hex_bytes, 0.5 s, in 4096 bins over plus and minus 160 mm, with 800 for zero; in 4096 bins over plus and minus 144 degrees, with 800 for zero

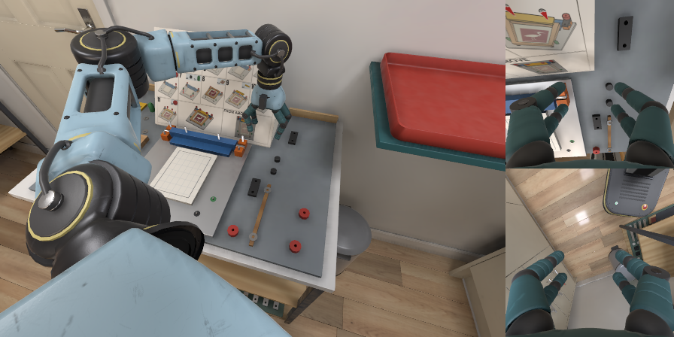R 428 378 -120, 0 100 0, -77 0 64, 70, tips 19 -43 131, 19 43 131, -19 43 131, -19 -43 131. L 38 421 506, -1 100 -2, 92 0 -39, 67, tips 19 42 131, 19 -41 131, -19 -41 131, -19 41 131. Base. Head 47 50. Camera 531, 0 77 64, 100 0 0

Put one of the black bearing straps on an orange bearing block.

8007FB8028008008005FC800800800800800800800800800800800800B52A9383E807805B0365E800800800800800800800800800800800800800800800800800
